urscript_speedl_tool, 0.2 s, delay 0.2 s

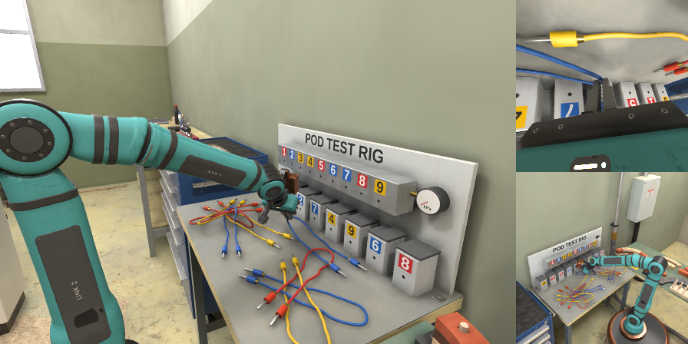R 96 428 916, 33 75 57, -87 1 50, 4. Camera 479, -1 28 96, 100 2 0

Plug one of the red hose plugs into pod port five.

speedl(in_tool([0.000, 0.069, -0.104, -0.07, 0.00, -0.12]), a=5)
rq_move(255)
